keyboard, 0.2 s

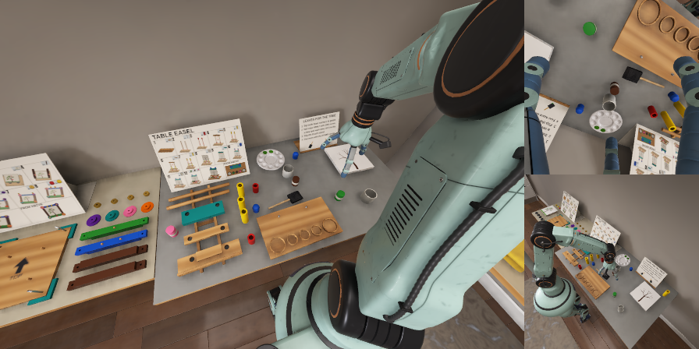R 295 469 440, 0 100 0, -96 0 -30, 142, tips 0 -82 147, 71 41 147, -71 41 147. Base. Head -17 53. Camera 1562, 0 79 61, 100 0 0

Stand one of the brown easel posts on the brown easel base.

> a10 f1 w1 q2 thumb 0 2 0 index -2 -1 0 middle 2 -1 0
